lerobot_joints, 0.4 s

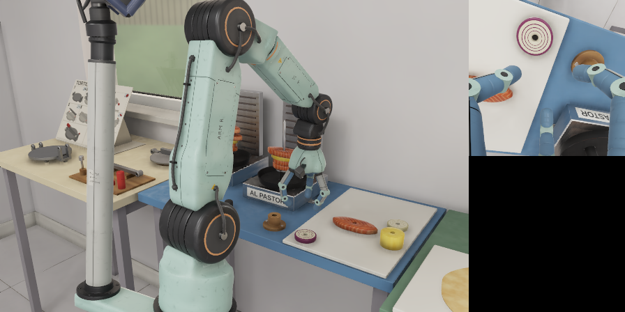R joints 17 -2 123 8 49 -89, 331 -88 97, 2 5 -100, 39 92 5, 68, tips 0 -41 146, 37 21 146, -37 21 147. Torso joints 194. Base. Camera -677 -420 580, 84 45 -32, 46 -89 -2
{"j1.pos": 17.0, "j2.pos": -2.1, "j3.pos": 122.5, "j4.pos": 8.1, "j5.pos": 49.5, "j6.pos": -89.0, "grip.pos": 48, "thumb_x.pos": 0.0, "thumb_y.pos": -41.4, "thumb_z.pos": 146.2, "index_x.pos": 36.6, "index_y.pos": 20.6, "index_z.pos": 146.2, "middle_x.pos": -36.5, "middle_y.pos": 20.7, "middle_z.pos": 146.5, "t1.pos": 193.6, "forward.pos": 0.0, "left.pos": 0.0, "turn_left.pos": 0.0}

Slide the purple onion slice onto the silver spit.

{"j1.pos": 20.2, "j2.pos": -3.7, "j3.pos": 130.6, "j4.pos": 6.0, "j5.pos": 43.0, "j6.pos": -88.7, "grip.pos": 48, "thumb_x.pos": 0.0, "thumb_y.pos": -41.4, "thumb_z.pos": 146.0, "index_x.pos": 36.6, "index_y.pos": 20.2, "index_z.pos": 146.3, "middle_x.pos": -36.8, "middle_y.pos": 20.8, "middle_z.pos": 146.5, "t1.pos": 193.7, "forward.pos": 0.0, "left.pos": 0.1, "turn_left.pos": 0.0}
